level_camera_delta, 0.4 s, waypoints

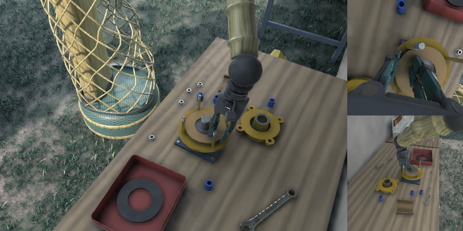R 144 724 532, -20 97 -16, -85 -9 52, 30. Camera 815, 0 77 64, 100 0 0

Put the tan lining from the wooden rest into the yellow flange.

R499501501500500500515
